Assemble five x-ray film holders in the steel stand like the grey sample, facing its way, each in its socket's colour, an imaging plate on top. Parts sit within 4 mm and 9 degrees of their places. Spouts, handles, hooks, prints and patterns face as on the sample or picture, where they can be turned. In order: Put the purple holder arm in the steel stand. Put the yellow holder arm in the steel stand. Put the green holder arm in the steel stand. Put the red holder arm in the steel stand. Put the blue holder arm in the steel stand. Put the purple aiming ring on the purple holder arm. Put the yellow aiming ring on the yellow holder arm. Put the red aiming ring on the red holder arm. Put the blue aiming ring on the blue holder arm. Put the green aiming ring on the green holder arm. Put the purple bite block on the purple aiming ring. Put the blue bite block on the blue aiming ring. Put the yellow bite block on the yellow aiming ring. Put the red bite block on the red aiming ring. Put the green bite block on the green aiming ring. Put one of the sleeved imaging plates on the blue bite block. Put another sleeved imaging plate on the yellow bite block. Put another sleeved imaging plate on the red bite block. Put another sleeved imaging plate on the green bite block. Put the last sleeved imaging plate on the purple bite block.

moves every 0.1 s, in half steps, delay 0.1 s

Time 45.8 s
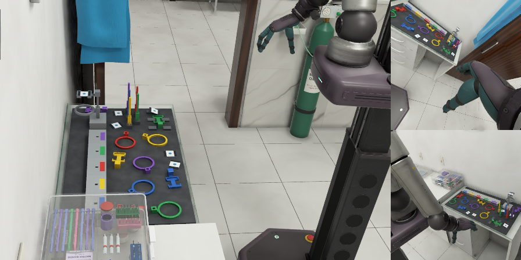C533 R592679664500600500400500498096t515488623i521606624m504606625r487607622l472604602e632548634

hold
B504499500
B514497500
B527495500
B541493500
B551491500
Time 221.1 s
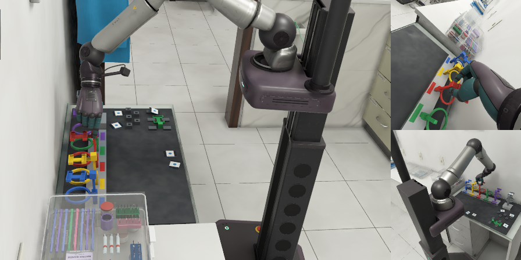C533 R443718564495600498517499401005t516532624i516559626m507545563r490543556l478542551e500605603

R500508500
R500512502
R502514502
R502516502
R504518501500500502500
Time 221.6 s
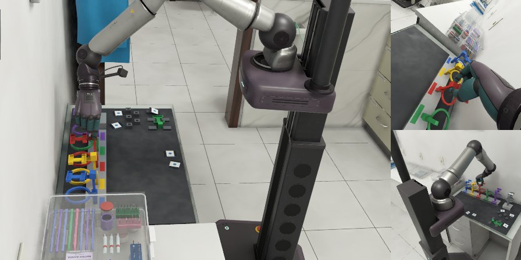C533 R443720564498600499517499401005t516532624i516559626m507545563r490543556l478542551e499608602

R504522501501500504500
R505526503
R507528503
R507526503500500502500
hold
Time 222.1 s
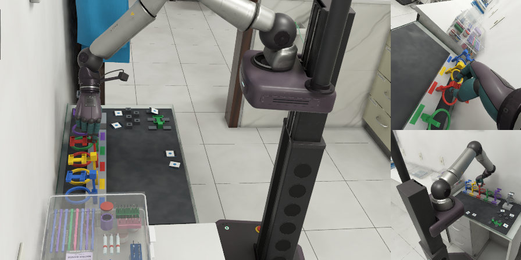C533 R443723564496600499517499401005t516532624i516559626m507545563r490543556l478542551e498609602

hold
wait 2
R503506503t501509498i501491497
R503500503t499500500i500499500
R503498503t500498500i500502500
Rt500496500i500504500
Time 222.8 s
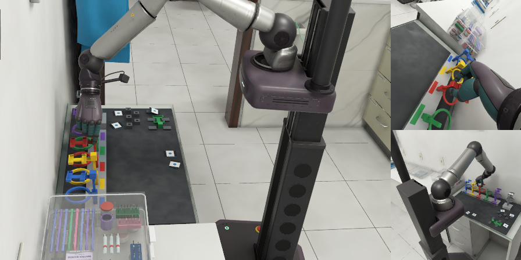C533 R443724564496600499517500401007t515531624i516560626m507545563r490543556l478542551e498609602

Rt500490500i499512500m500500502r500499502l500499501
Rt500486500i499515499m500497504r500497503l501497503
Rt500492500i500510499m499499507r500498506l500499504
Ri500504500m499500506r500499504l500499503
Rm500501506l500501504
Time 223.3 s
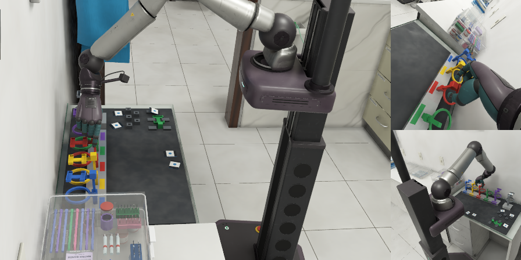C533 R443724564496600499517500401026t515518624i515575625m506543569r490540560l478540554e498609602

R502486502m500500504r500500502l501499504e502496508
R502466502m500500503r500500502l501499504
R509454514500506500500r500500502
R524458534500516500500r500500502
R537472555500530500500r500500502
